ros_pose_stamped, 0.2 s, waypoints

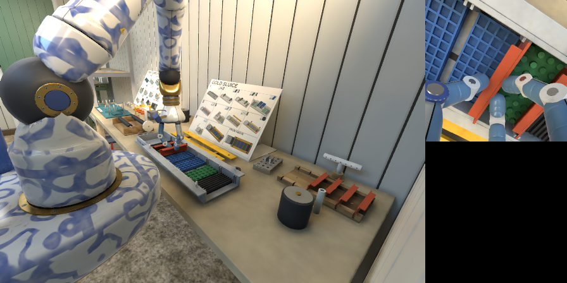R 374 201 55, -4 -12 -99, -1 99 -12, 16, tips 0 -18 147, 12 9 145, -12 9 145. Base. Camera 60 -398 348, 59 71 -38, 78 -63 4
pose: {position: {x: 0.3737, y: 0.2009, z: 0.0545}, orientation: {x: 0.006, y: -0.998, z: 0.062, w: 0.020}}
gripper: {position: 0.0158}
thumb: {thumb_x: 0.0000, thumb_y: -0.0178, thumb_z: 0.1465}
index: {index_x: 0.0117, index_y: 0.0090, index_z: 0.1454}
middle: {middle_x: -0.0122, middle_y: 0.0089, middle_z: 0.1450}
base: {forward: 0.0000, left: 0.0000, turn_left: 0.000}

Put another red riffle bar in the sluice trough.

pose: {position: {x: 0.3728, y: 0.2008, z: 0.0453}, orientation: {x: 0.006, y: -0.998, z: 0.062, w: 0.019}}
gripper: {position: 0.0011}
thumb: {thumb_x: 0.0000, thumb_y: -0.0115, thumb_z: 0.1435}
index: {index_x: 0.0093, index_y: 0.0054, index_z: 0.1437}
middle: {middle_x: -0.0099, middle_y: 0.0055, middle_z: 0.1435}
base: {forward: 0.0000, left: -0.0002, turn_left: 0.000}
